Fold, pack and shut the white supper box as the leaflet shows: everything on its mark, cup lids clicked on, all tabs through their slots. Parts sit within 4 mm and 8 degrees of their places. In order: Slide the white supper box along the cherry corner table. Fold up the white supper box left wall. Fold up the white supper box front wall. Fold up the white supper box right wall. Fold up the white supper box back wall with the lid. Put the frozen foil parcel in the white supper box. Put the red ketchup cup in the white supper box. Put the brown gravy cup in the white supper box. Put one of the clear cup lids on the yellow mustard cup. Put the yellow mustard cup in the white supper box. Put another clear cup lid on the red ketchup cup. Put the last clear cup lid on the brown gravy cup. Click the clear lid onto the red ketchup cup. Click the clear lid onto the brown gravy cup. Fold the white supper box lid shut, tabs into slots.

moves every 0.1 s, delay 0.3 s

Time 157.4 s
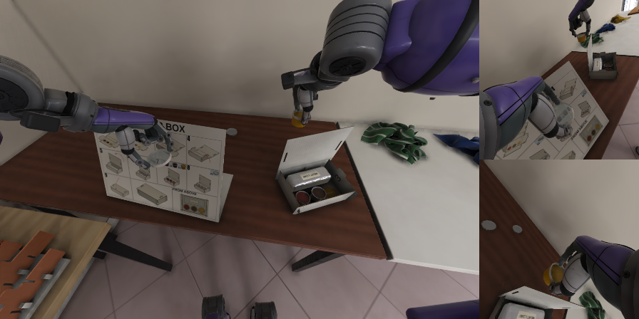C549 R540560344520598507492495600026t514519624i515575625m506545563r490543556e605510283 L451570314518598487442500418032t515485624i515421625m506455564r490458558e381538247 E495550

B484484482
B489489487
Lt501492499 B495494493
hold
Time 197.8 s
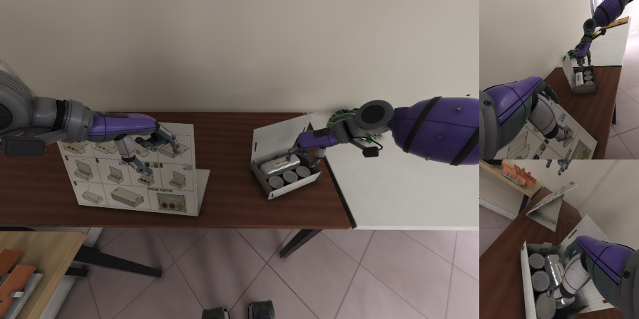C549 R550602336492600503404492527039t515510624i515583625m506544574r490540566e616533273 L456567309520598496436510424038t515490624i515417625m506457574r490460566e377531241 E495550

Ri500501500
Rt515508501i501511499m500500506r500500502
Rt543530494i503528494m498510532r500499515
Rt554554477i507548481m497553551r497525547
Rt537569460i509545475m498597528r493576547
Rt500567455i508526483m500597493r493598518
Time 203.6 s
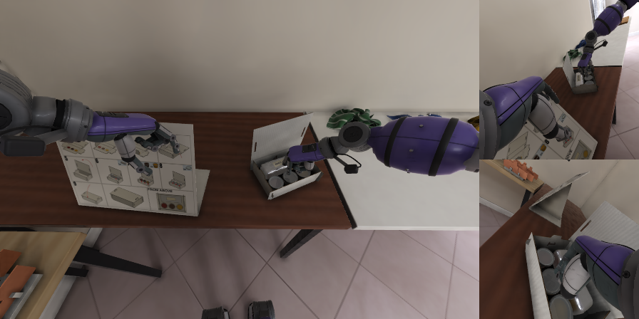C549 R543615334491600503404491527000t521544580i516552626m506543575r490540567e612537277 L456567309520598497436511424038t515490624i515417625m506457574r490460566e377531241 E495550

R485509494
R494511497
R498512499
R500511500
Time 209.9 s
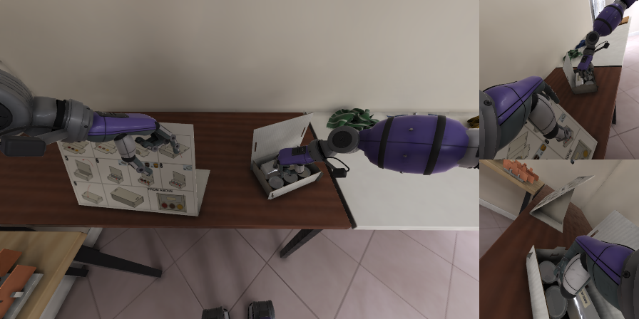C549 R536615331491600503404491527000t521544580i517548625m506543575r490540567e611535280 L456567309520598497436511424038t515490624i515417625m506457574r490460566e377531241 E495550

R490513495
R496511498
R500506500
R501503500
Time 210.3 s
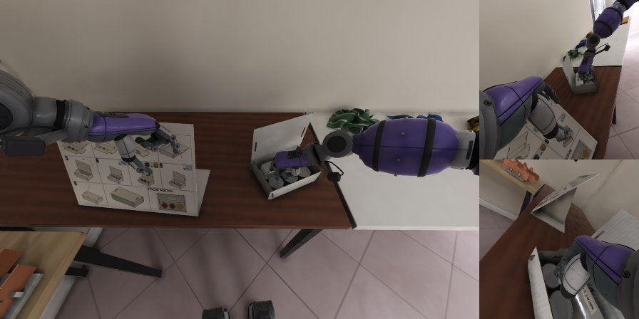C549 R533618330492600503404491527000t521544580i517548625m506543575r490540567e609537282 L456567309520598496436510424038t515490624i515417625m506457574r490460566e377531241 E495550

R501503499
R500503498
R500503497i500502501
R500503496
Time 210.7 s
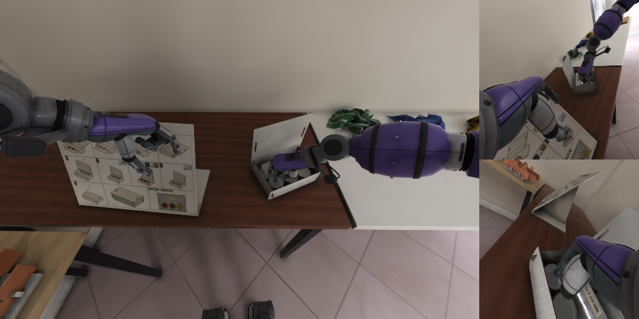C549 R532619330491600503404491527000t521544580i517547624m506543575r490540567e609537282 L456567309520598497436511424038t515490624i515417625m506457574r490460566e377531241 E495550

hold
R500501498
R500492499e501492500
R501479500e504487497
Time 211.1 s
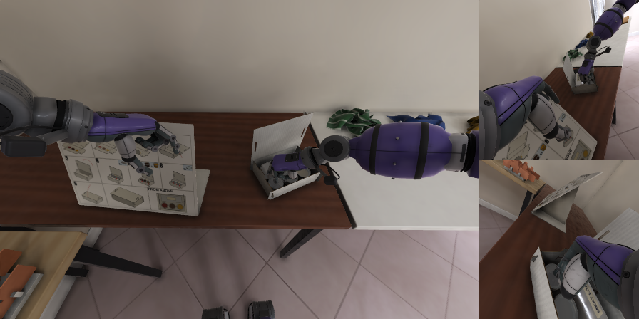C549 R532619329491600503404491528000t521544580i517547624m506543575r490540567e609537282 L456567309520598497436511424038t515490624i515417625m506457574r490460566e377531241 E495550

R506465504499503500500i500501500e508482492
R512460507499507500500e511481487
R522463513498511500500
R528471516498514501500i499502501
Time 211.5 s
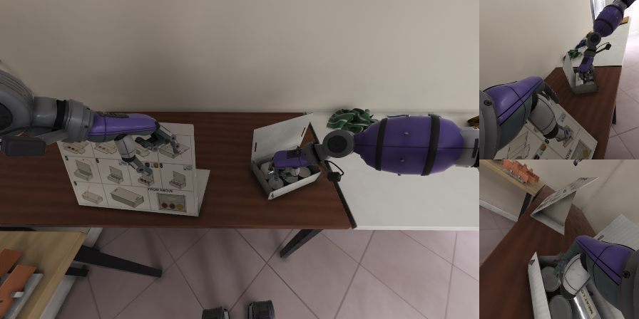C549 R533611329491600502405491529000t521544580i518547624m506543575r490540567e611532280 L456567309520598496436510424038t515490624i515417625m506457574r490460566e377531241 E495550

R526479516498514501500i499502501
R519485512499511501500
R509492506499506500500
R503497502
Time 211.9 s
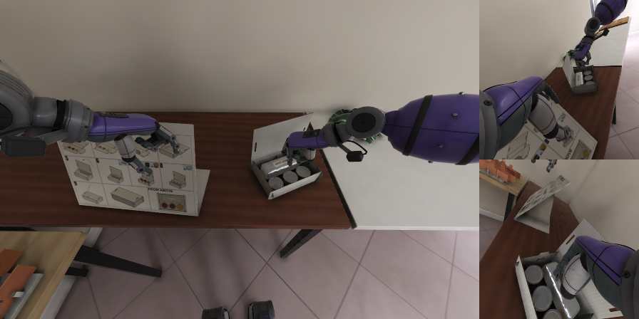C549 R543598336491600502412491547000t521544580i517548624m506543575r490540567e616527273 L456567309520598497436511424038t515490624i515417625m506457574r490460566e377531241 E495550

hold
R500501500
hold
hold
hold
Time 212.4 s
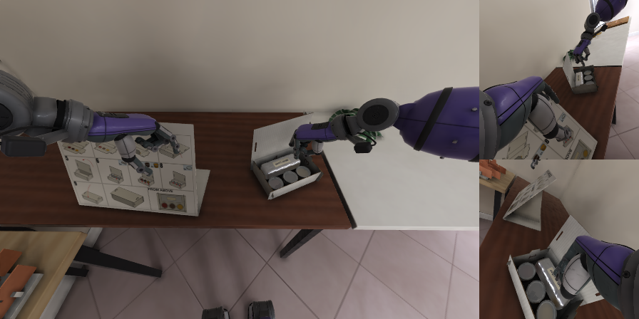C549 R546596337491600501415491552000t521544580i517547624m506543575r490540567e616527272 L456567309520598497436510424038t515490624i515417625m506457574r490460566e377531241 E495550

R498490504499501500500
R496478509498504500500
R494466514498506500500e496485506
R493458517497507499500e492482511
R491456521497508499500e489480514
R489459526497508500500
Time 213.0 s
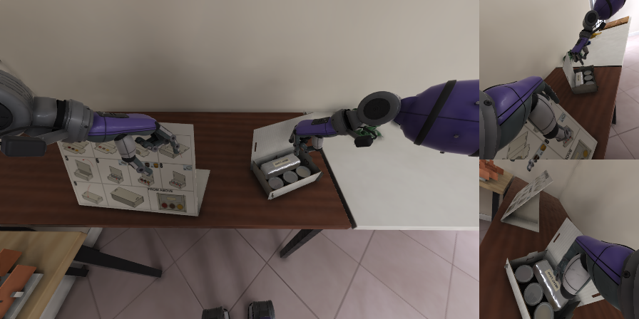C549 R545589340491600500417492555000t521544580i517547624m506543575r490540567e615523273 L456567309520598497436510424038t515490624i515417625m506457574r490460566e377531241 E495550

R485471535498505500500
R483489539498503499500
R486507533
R490520523
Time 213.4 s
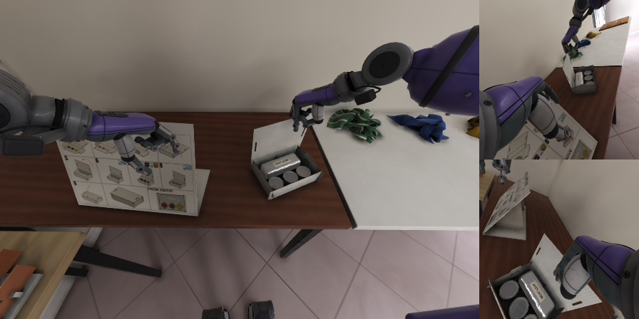C549 R540571350491600497423495564000t521544580i517547624m506543575r490540567e608516282 L456567309520598497436511424038t515490624i515417625m506457574r490460566e377531241 E495550

R496525511e491509510
R500523501e498506503
R504514492502499501500e508504493
R506506485
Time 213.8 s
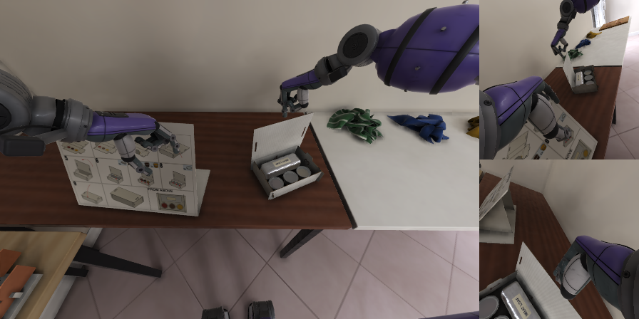C549 R535575362492600495424497565000t521544580i517547624m506543575r490540567e600518291 L456567309520598496436510424038t515490624i515417625m506457574r490460566e377531241 E495550

R505500489
hold
hold
hold
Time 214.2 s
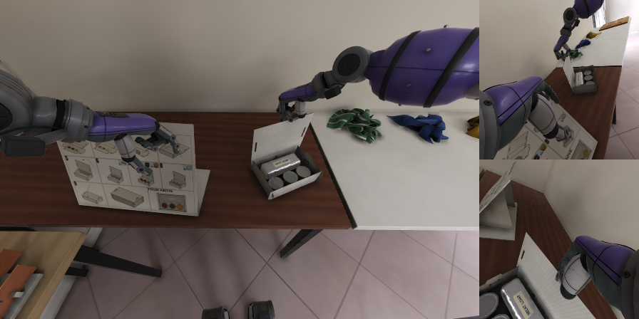C549 R536580359491600497424495565000t521544580i517547624m506543575r490540567e603519288 L456567309520598497436511424038t515490624i515417625m506457574r490460566e377531241 E495550

hold
R504502490501499502500
R509504480502498503500
R513507473503498504500
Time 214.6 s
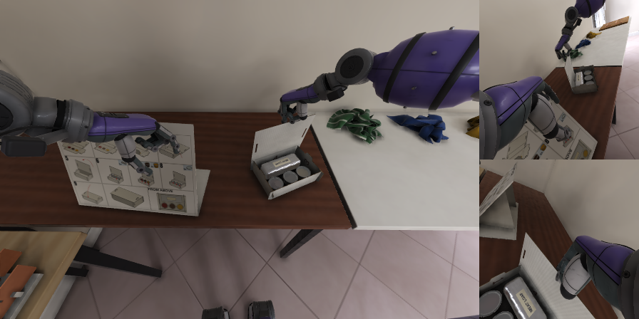C549 R536580358491600496424495565000t521544580i517547624m506543575r490540567e603519287 L456568309520598496436510424038t515490624i515417625m506457574r490460566e377531241 E495550

R514511470503497504500
R513516471503497504500
R513519472503497504500
R512523473502497504500
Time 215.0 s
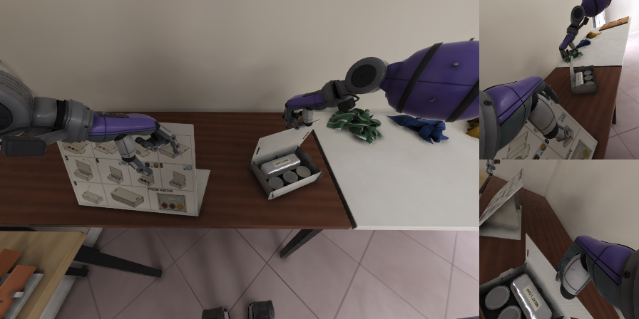C549 R540582350486599500423489562000t521544580i517548625m506543575r490540567e612523278 L456567309520598497436511424038t515490624i515417625m506457574r490460566e377531241 E495550

R510526476502497505500
R509529480503496505500
R508529484503496504500
R506527488502497503500
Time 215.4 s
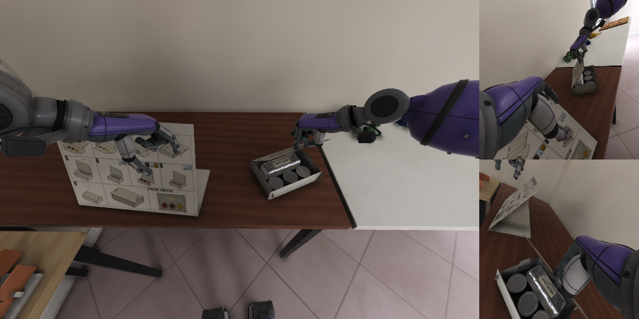C549 R546591338480598504421482558000t521544580i517548624m506543575r490540567e619529267 L456567309520598497436511424038t515490624i515417625m506457574r490460566e377531241 E495550

R505525491502498503500
R503521494502498503500i500501500
R502517497
R501513499501499502500e498503504
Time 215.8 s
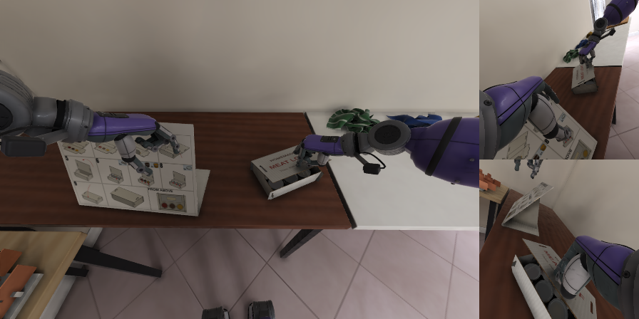C549 R548603332474596506419475553000t521544580i517548624m506543575r490540567e621534262 L456567309520598497436511424038t515490624i515417625m506457574r490460566e377531241 E495550

R500511499501499502500i500503501e498503504
R500509500501499501500e499505501
R501508499i499503501
R500507499500499501500i499504501
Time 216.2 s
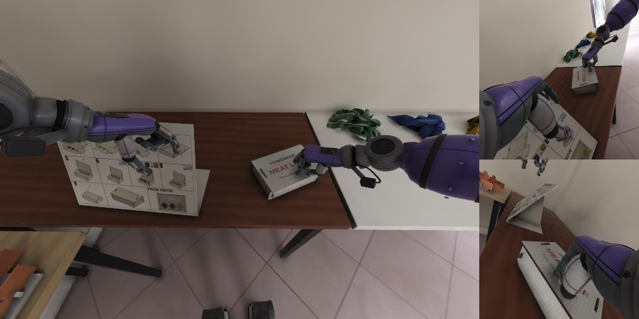C549 R549610330471595508419471551000t521544580i518546624m506543575r490540567e620536263 L456567309520598497436510424038t515490624i515417625m506457574r490460566e377531241 E495550

R500506500i499503501
R500505500500500500500
hold
hold
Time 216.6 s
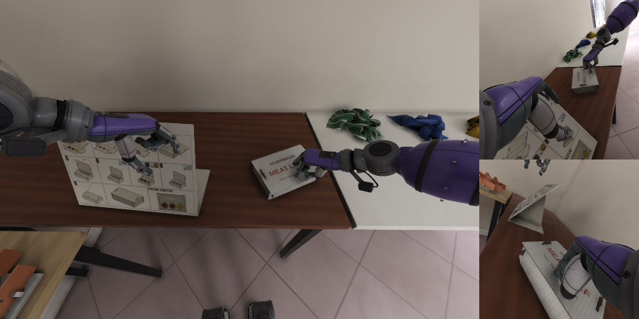C549 R549612330469595508419469550000t521544580i517547624m506543575r490540567e620538263 L456568309520598497436511424038t515490624i515417625m506457574r490460566e377531241 E495550

R500493500
R502480502501500498500
R514472509504501494500i500501500
R528477514507502490500i500498499
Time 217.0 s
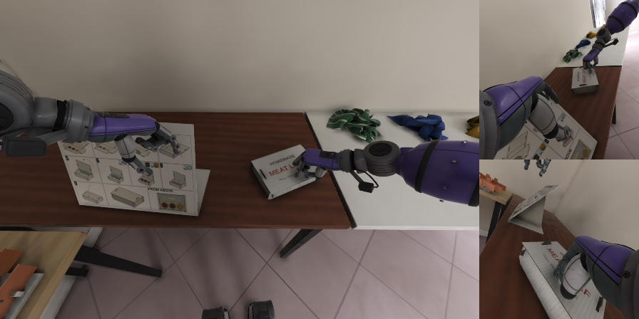C549 R549612330469595508419469550000t521544580i517548625m506543575r490540567e620537263 L456568309520598497436511424038t515490624i515417625m506457574r490460566e377531241 E495550

R536486519509503487500
R540493522509503485500i500498499
R540497523510503484500i500499500
R540498522510503484500
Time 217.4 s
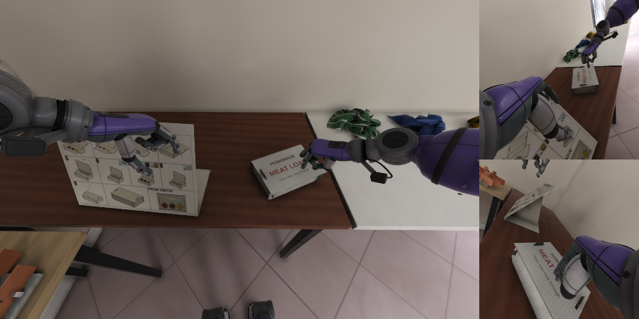C549 R558602335480597516417474549000t521544580i517549625m506543575r490540567e623533258 L456567309520598497436511424038t515490624i515417625m506457574r490460566e377531241 E495550

R533498518508502487500
R525499514506502490500
R513500508504501494500
hold
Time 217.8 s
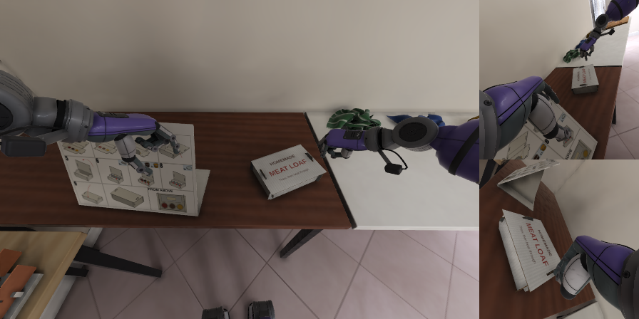C549 R576601345503595531415486550000t521544580i517548625m506543575r490540567e623531257 L456567309520598497436511424038t515490624i515417625m506457574r490460566e377531241 E495550

R500500500
hold
hold
Rt500500502i500503501
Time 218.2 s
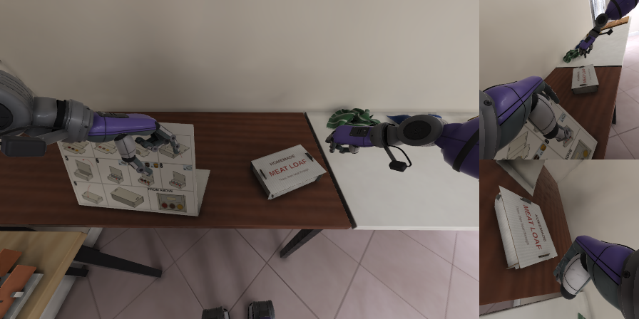C549 R581600348510593535414490550000t521544580i517547624m506543575r490540567e623531257 L456568309520598497436510424038t515490624i515417625m506457574r490460566e377531241 E495550

Rt499498518i499518504m500501511r500499504
Rt497481538i500538504m499510531r499501524
Rt495458540i502548500m498538546r497527550
Rt496448524i504536498m498559537r497555549
Rt498463506i504524495m499544518r498563527
Rt499483498m500525502
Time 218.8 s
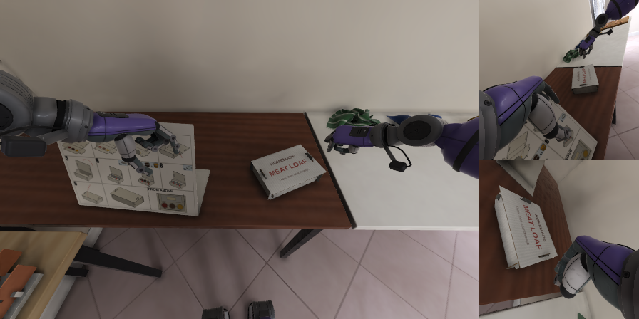C549 R581600348510593535414490551010t519536609i517573629m505547598r490538583e623531257 L456567309520598497436510424038t515490624i515417625m506457574r490460566e377531241 E495550

Rt499494498m500511499
Rr500506499
hold
hold
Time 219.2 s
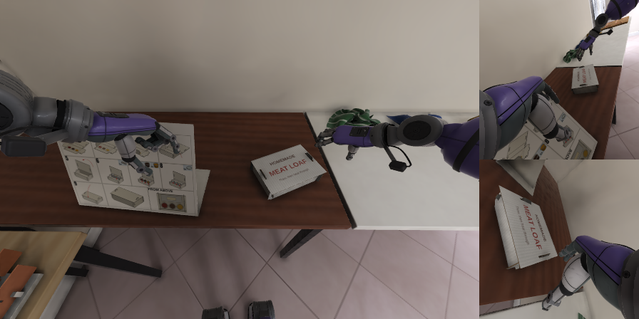C549 R581600348510593535414490550096t515491624i521604625m504601626r487603622e623531257 L456568309520598497436510424038t515490624i515417625m506457574r490460566e377531241 E495550

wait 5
R501498499
R507490496
R514480493
R520470489
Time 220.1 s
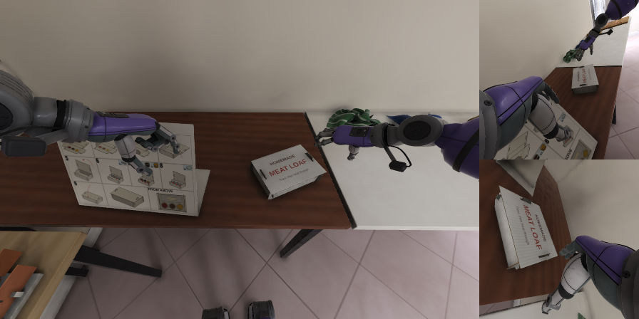C549 R581600348510593535414490550096t515488623i521604625m504606625r487607622e623531256 L456568309520598496436510424038t515490624i515417625m506457574r490460566e377531241 E495550

R524464487
R522467488
R515477491
R508488496
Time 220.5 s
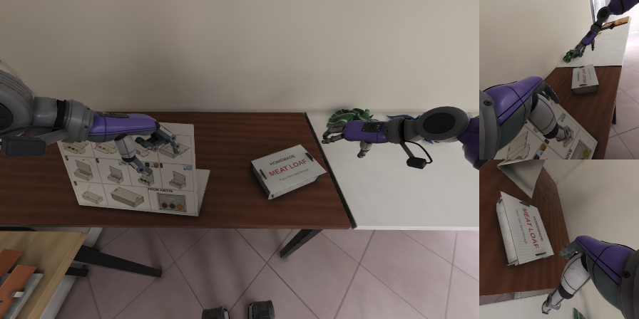C549 R588590345510593535414490551096t515488623i521604625m504606625r487607622e626529247 L456568309520598496436511424038t515490624i515417625m506457574r490460566e377531241 E495550

R503496499
hold
hold
hold
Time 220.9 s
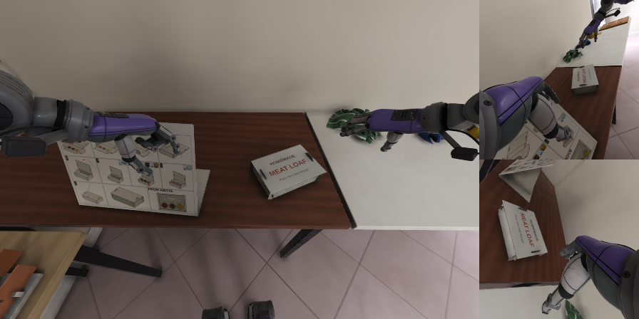C549 R593581341510593535414490550096t515488623i521604625m504606625r487607622e626529243 L456568309520598496436511424038t515490624i515417625m506457574r490460566e377531241 E495550

hold
hold
hold
hold
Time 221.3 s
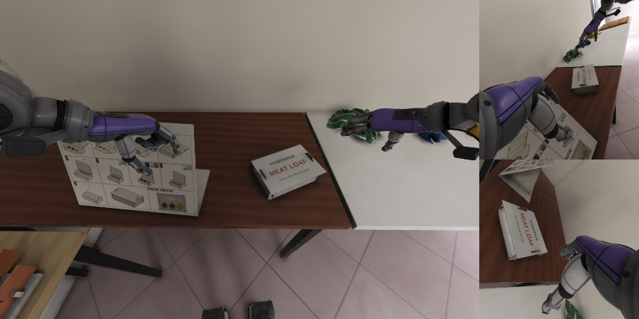C549 R594581341510593535414490551096t515488623i521604625m504606625r487607622e626529243 L456568309520598496436510424038t515490624i515417625m506457574r490460566e377531241 E495550

hold
hold
hold
hold
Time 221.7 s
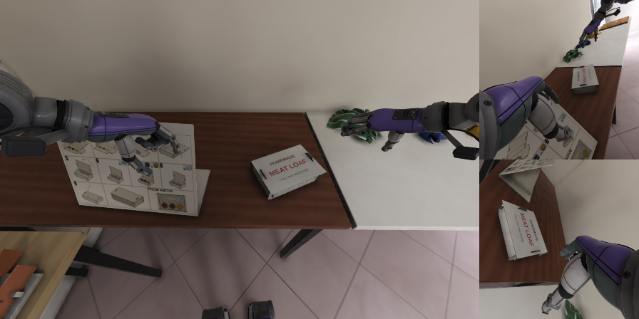C549 R594582341510593535414490551096t515488623i521604625m504606625r487607622e626529243 L456567309520598497436510424038t515490624i515417625m506457574r490460566e377531241 E495550

done
